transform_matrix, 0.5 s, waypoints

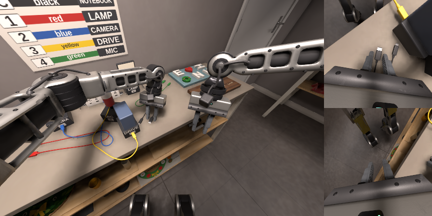R 334 -132 100, -32 11 -94, 33 94 0, 26. L 451 51 15, -32 11 -94, 31 95 0, 26. Base. Head 0 46. Camera 121 0 422, 70 0 -72, 0 -100 0
right matrix: -0.886 0.331 -0.324 0.334 0.311 0.944 0.112 -0.132 0.343 -0.001 -0.939 0.100; gripper: 0.026
left matrix: -0.895 0.308 -0.323 0.451 0.288 0.951 0.109 0.051 0.341 0.005 -0.940 0.015; gripper: 0.026
base: 0.000 0.000 0.000
head: 0.001 0.801

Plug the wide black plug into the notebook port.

left matrix: -0.895 0.308 -0.322 0.452 0.288 0.951 0.109 0.050 0.340 0.005 -0.940 0.015; gripper: 0.000
head: -0.002 0.799
